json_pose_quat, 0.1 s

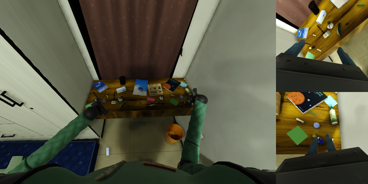R 738 -528 120, 67 -10 -74, 21 -93 31, 26. L 606 281 211, 76 -6 -65, -56 -57 -60, 110. Base. Camera 136 1 912, 65 -1 -76, -1 -100 0
{"right": {"position": [0.738, -0.528, 0.120], "rotation": [0.111, 0.920, 0.155, 0.343], "gripper": 0.026}, "left": {"position": [0.606, 0.281, 0.211], "rotation": [0.169, -0.798, 0.435, -0.381], "gripper": 0.110}, "base": [0.000, 0.000, 0.000]}

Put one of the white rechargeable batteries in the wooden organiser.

{"right": {"position": [0.736, -0.545, 0.106], "rotation": [0.100, 0.932, 0.073, 0.340]}, "left": {"rotation": [0.170, -0.798, 0.435, -0.382]}}
